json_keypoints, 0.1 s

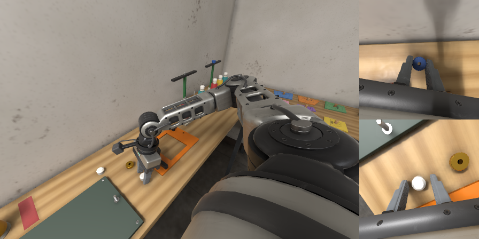R 366 -208 796, 7 25 -97, 96 -28 0, 42. L 586 431 827, 45 -13 -88, -29 -96 0, 25. Base. Head -52 36. Camera 94 -69 1240, 50 -64 -59, -79 -62 0
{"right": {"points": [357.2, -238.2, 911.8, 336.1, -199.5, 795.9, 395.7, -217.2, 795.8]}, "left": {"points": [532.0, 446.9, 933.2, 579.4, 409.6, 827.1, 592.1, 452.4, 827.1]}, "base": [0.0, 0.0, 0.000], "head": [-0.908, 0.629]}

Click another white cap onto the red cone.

{"right": {"points": [357.2, -238.2, 912.8, 355.3, -205.2, 796.9, 376.6, -211.5, 796.9]}, "left": {"points": [532.1, 447.0, 933.1, 582.9, 421.5, 826.9, 588.7, 441.0, 827.0]}, "base": [0.2, 0.1, 0.000]}
